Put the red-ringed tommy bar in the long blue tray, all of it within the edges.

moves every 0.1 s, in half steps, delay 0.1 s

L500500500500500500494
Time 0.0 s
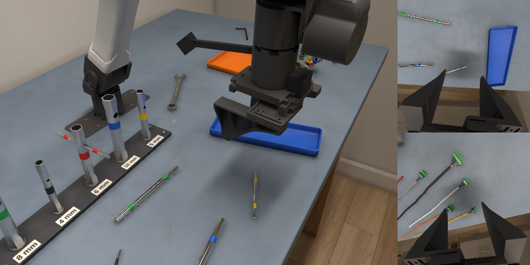C537 R424582242499600502559499580075 L512583360499600500559501581075

L488496496498500499500
L470492488496498498494
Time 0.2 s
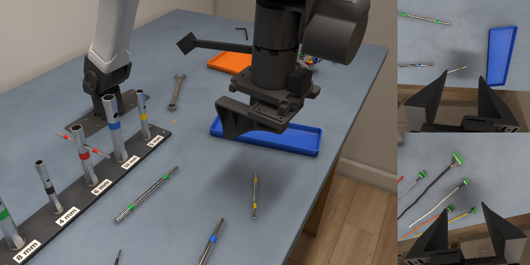C537 R424582242499600502559499580075 L511583360499600499559501581069

L444482481496496495500
L419470470492496494495
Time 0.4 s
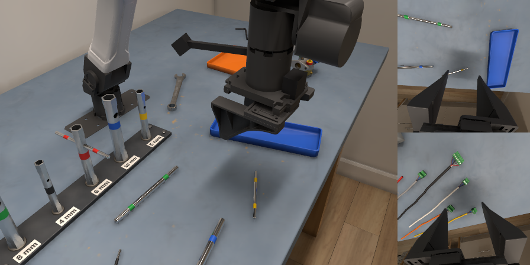C537 R424582242499600502559499580075 L508583359498600499558501581063

L403462466490496490500
L400462471491494488494
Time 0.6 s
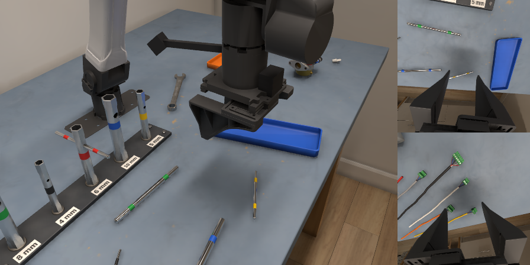C537 R424582242499600502559499580075 L499580356500600497558502582058

L397468472491494491500
L396476474493494492494
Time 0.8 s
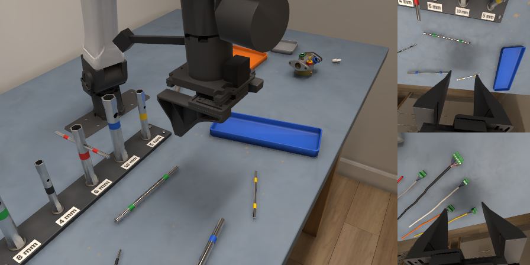C537 R424582242499600502559499580075 L489576353504600494556503583052

L397482472493494492500
L401488474493494492494
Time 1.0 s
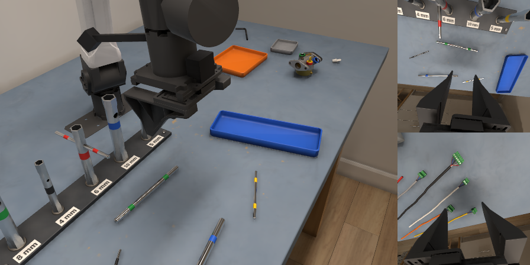C537 R424582242499600502559499580075 L479575350505600492555503583046

L417492476495494493500
L443494483497496494500
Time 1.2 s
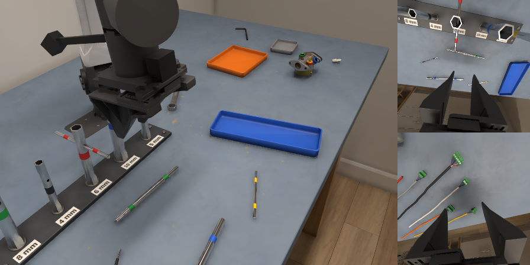C537 R424582242499600502559499580075 L469574347507599491554504584040

L464496490
L481498497
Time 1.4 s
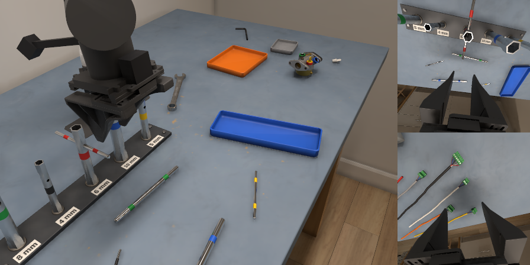C537 R424582242499600502559499580075 L464573345508599490553504585040

L492498498497498496500
hold
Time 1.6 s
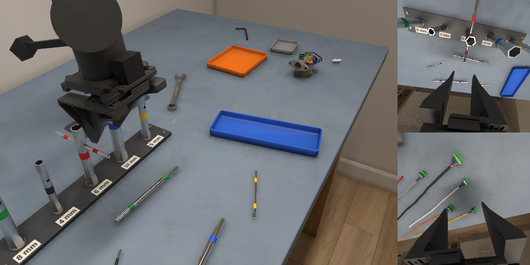C537 R424582242499600502559499580075 L462573345508599490553504585040

hold
hold
L498510504495498493484
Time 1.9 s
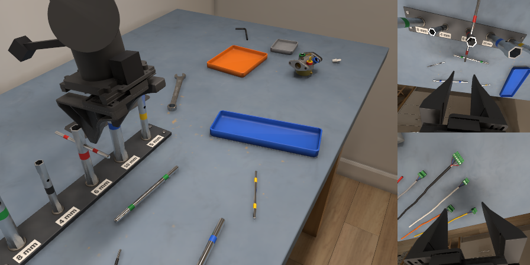C537 R424582242499600502559499580075 L462573345508599490553504585040

L494524506492498489500
L488540509490498485500
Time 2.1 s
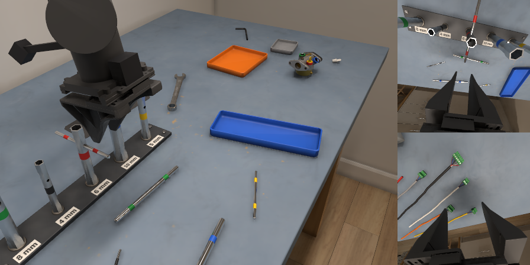C537 R424582242499600502559499580075 L461575345510599489553504585024

L488548509487496482500
L488546509488496484500
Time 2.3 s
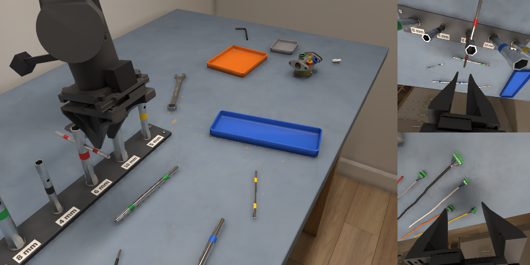C537 R424582242499600502559499580075 L460579346515598486553504585024

L490538506490496485500
L495524502492498489500
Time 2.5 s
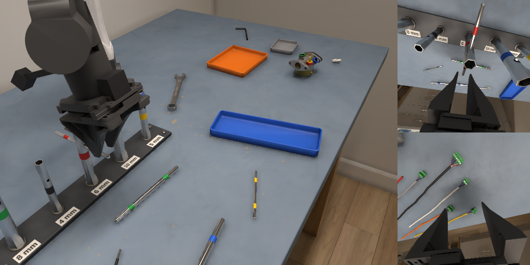C537 R424582242499600502559499580075 L459584347519597483552504585024

L496514503495498493500
L502504501496498495500
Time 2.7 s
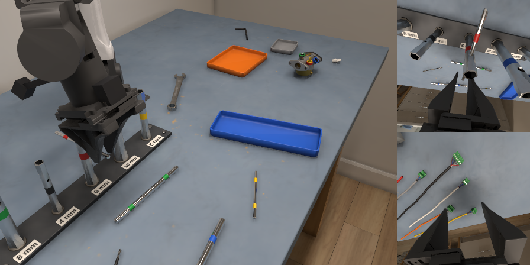C537 R424582242499600502559499580075 L458586347522596482552504585024

hold
hold
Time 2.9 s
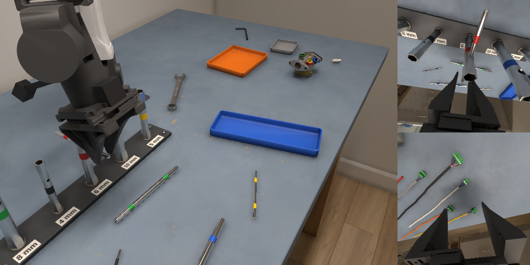C537 R424582242499600502559499580075 L458587347523596482551504586024

L500498500496500498476
hold
hold
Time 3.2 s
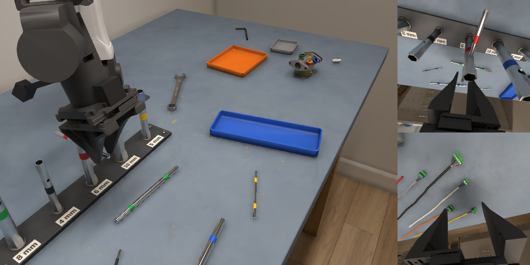C537 R424582242499600502559499580075 L458587347523596481551504586024

hold
hold
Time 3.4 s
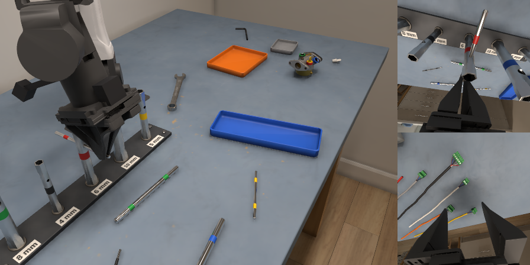C537 R424582242499600502559499580075 L458587348523596481551505586005

hold
L518498487
L535498473
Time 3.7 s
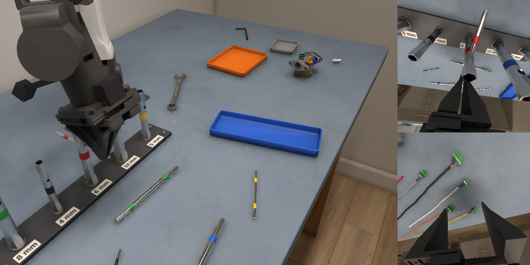C537 R424582242499600502559499580075 L458587347523596481551505586005

L550498461497502501500
L560498455
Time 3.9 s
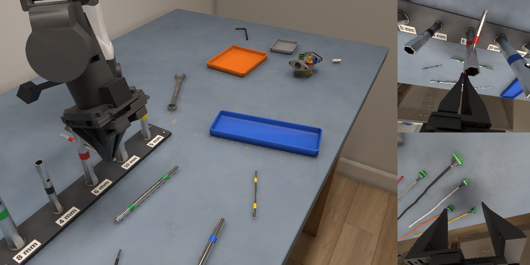C537 R424582242499600502559499580075 L462587345523595481551505586005

L565498455
L568498457
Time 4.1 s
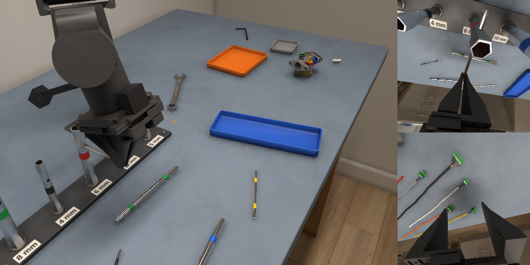C537 R424582242499600502559499580075 L468587341523595481551505586005

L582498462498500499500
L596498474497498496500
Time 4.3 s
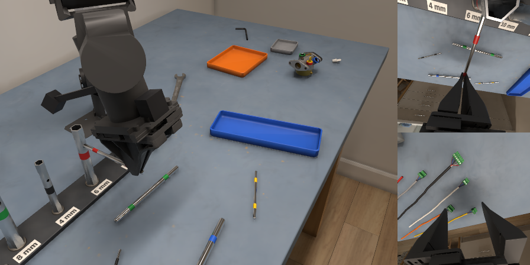C537 R424582242499600502559499580075 L474587338523595481551505586005

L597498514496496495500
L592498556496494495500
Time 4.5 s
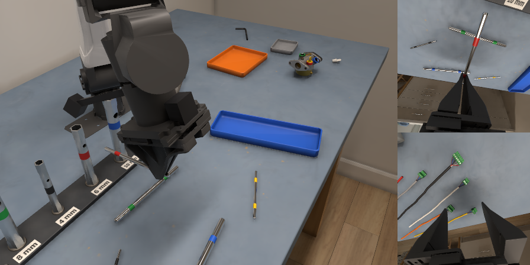C537 R424582242499600502559499580075 L484587337525595480550505586005

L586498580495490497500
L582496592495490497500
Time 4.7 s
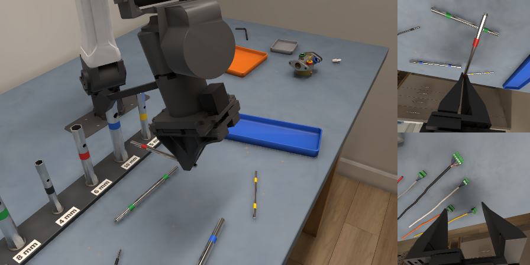C537 R424582242499600502559499580075 L493587343526595481548504588005

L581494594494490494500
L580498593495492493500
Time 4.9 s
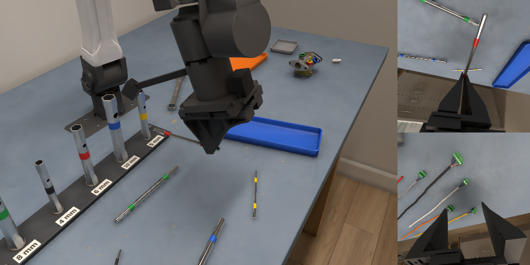C537 R424582242499600502559499581075 L502587353528594482544505590005

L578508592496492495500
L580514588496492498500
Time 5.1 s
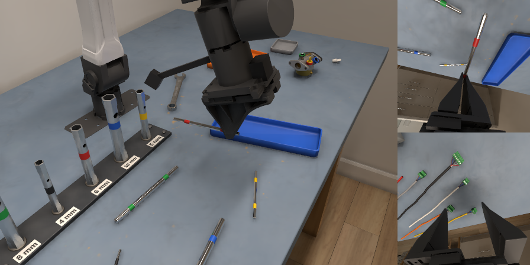C537 R424582242499600502559499580075 L510588362531593482541504591005

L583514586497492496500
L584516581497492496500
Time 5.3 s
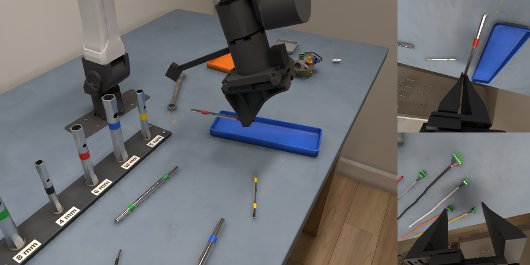C537 R424582242499600502559499580075 L518589372532593482538505592005

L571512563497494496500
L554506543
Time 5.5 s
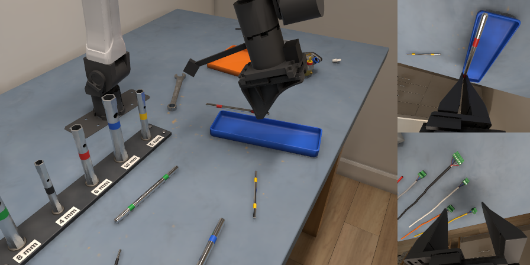C537 R424582242499600502559499580075 L525591380533593483535504594005

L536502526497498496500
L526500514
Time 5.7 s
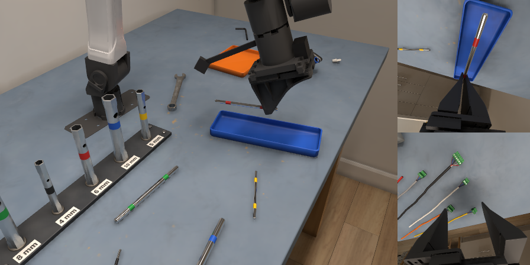C537 R424582242499600502559499580075 L529591384534593484534504594005

hold
hold
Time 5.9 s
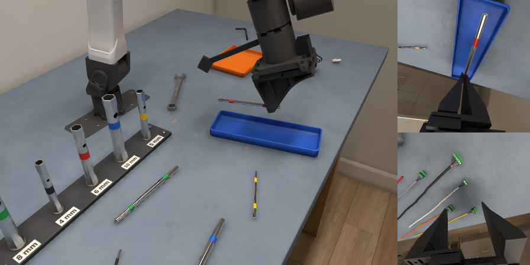C537 R424582242499600502559499580075 L530591385535592484533504594005

hold
L514516499
L519534499498502499500
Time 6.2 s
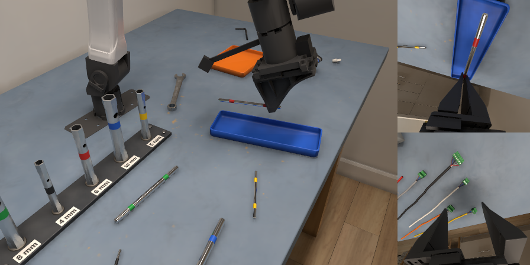C537 R424582242499600502559499580075 L530591385535592484533504594005

L527554501
L528568499497502501500
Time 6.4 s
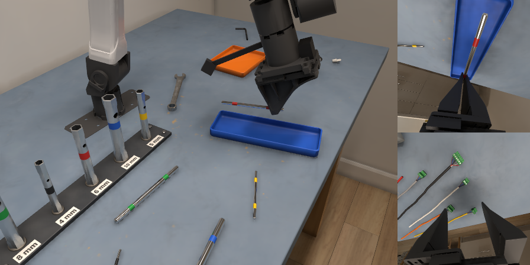C537 R424582242499600502559499580075 L532593385536592483533504594005

L526566498
L517554498
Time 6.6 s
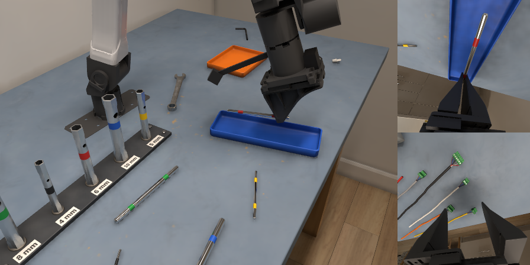C537 R424582242499600502559499580075 L536599385536592483533504594005

L511540497
L505530498
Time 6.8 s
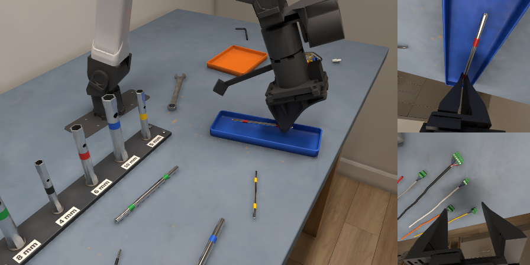C537 R424582242499600502559499580075 L538603385536592483533505594005

L503522499
hold
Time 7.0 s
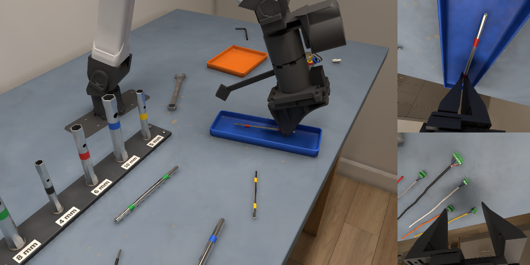C537 R424582242499600502559499580075 L539605385537591483533505594005

hold
L497512501499502502510
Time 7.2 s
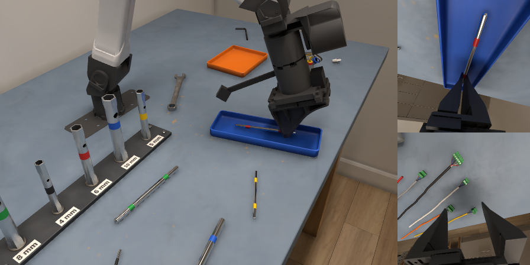C537 R424582242499600502559499580075 L539606385537591483533505594005

L498504504
L498484504500502500500
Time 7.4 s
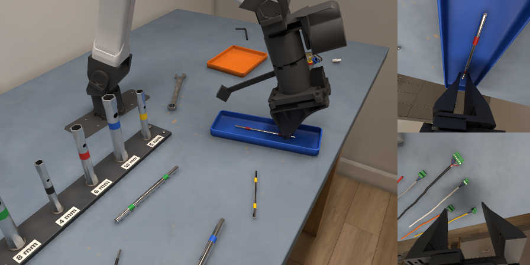C537 R424582242499600502559499580075 L539605385537591482534505594015

L495458504499500497500
L486432506
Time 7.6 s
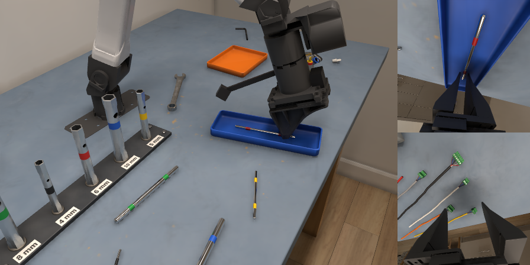C537 R424582242499600502559499580075 L538605385536592483534505594015

L473412508498502495525
L458416514498502495500
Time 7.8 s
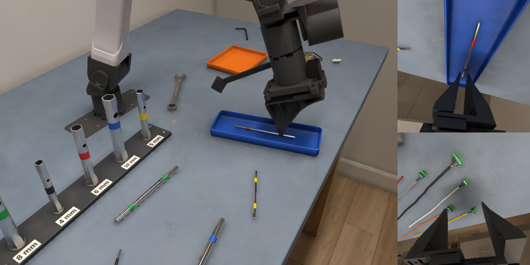C537 R424582242499600502559499580075 L535600385535592483534505594025

L447432519499500497500
L450456516
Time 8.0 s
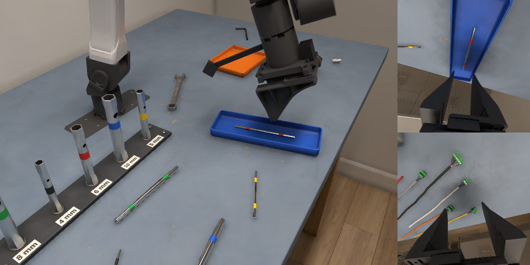C537 R424582242499600502559499580075 L531592387537591483534504594040

L462478511
L476492507
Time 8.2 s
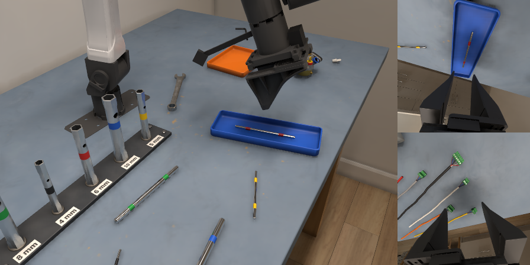C537 R424582242499600502559499580075 L528588388537591482534504594040

hold
hold
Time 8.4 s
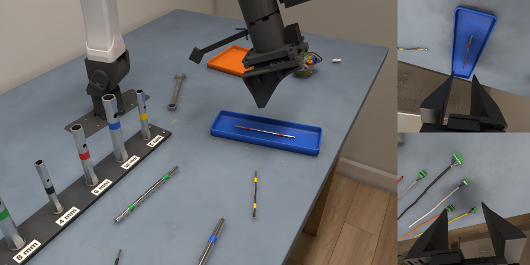C537 R424582242499600502559499580075 L526588388536591483534504594040

hold
hold
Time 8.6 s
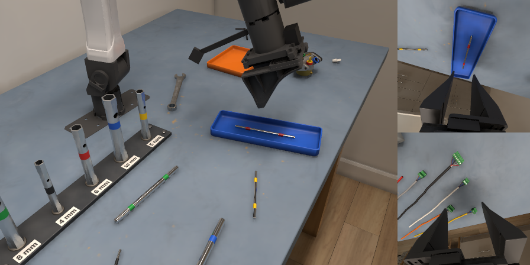C537 R424582242499600502559499580075 L526588388536591483534504594040

L491496504
hold
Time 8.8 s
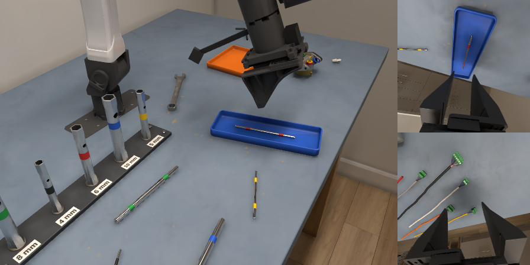C537 R424582242499600502559499580075 L526588388536591483534504594040

hold
hold
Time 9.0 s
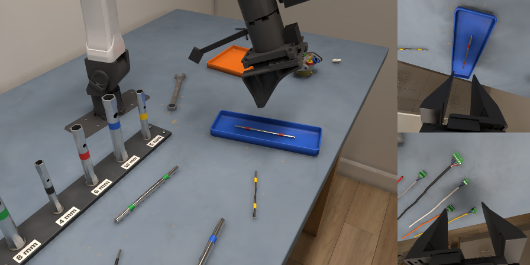C537 R424582242499600502559499580075 L526588388537591483534504594040

hold
hold
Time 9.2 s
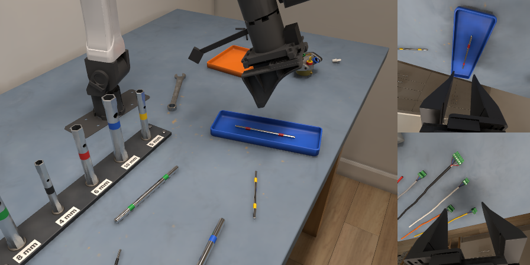C537 R424582242499600502559499580075 L526588388537591483534504594040

done
